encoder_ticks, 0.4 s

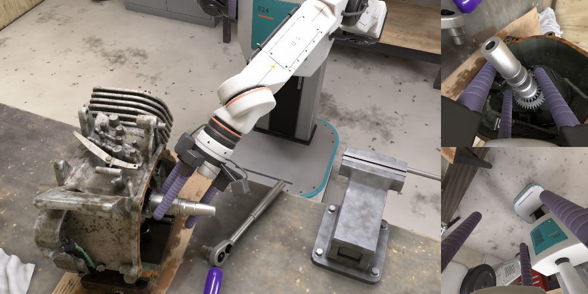R joints 152 26 75 88 95 134 -167, 432 -54 277, 0 0 -100, 0 -100 0, 116. L joints 130 -7 10 47 25 -41 -87, 923 32 122, 68 -33 -65, 69 -2 73, 71. Torso joints 490. Camera 1301 300 754, -64 -28 -72, -39 92 -1
3777,2339,2899,3049,3130,3573,148,116,3532,1973,2165,2587,2332,1578,1060,71,490

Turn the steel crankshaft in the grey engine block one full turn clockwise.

3778,2339,2899,3050,3130,3573,149,116,3434,1967,2170,2371,2370,1325,1214,44,490
